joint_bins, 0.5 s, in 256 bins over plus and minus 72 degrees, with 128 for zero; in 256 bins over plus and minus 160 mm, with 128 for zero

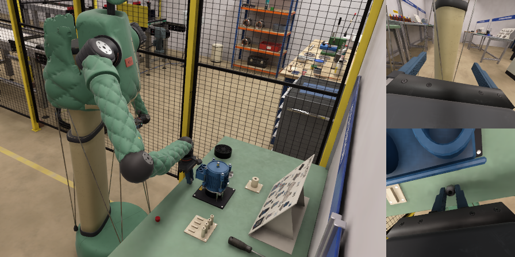R joints 50 47 -98 119 -147 76 -76, 518 -166 32, 21 -7 -98, -33 -94 0, 22. L joints -53 50 -14 99 122 -89 29, -27 354 -4, -38 -92 4, -92 37 -10, 110. Torso joints 910. Base. Camera 656 -1449 1036, -10 88 -47, 99 15 7

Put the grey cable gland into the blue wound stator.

142 134 129 142 141 133 111 3 128 128 128 128 128 128 128 255 128 128 128 128
